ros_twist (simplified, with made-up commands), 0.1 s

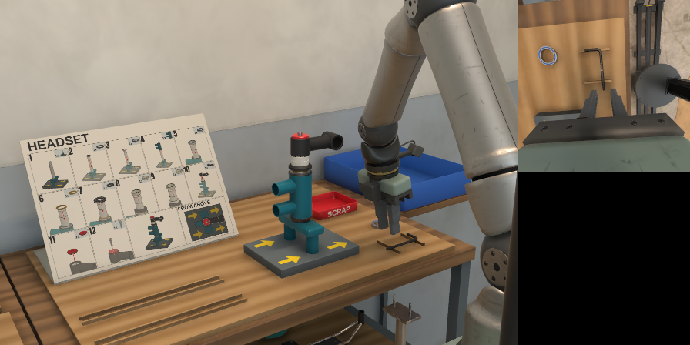R 483 -179 75, 0 -17 -99, -100 0 0, 24. Camera -395 664 581, 82 -49 -30, -52 -85 -3

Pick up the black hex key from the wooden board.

twist: {linear: {x: -0.001, y: 0.000, z: -0.045}, angular: {x: 0.00, y: 0.00, z: 0.00}}
gripper: {position: 0.024}
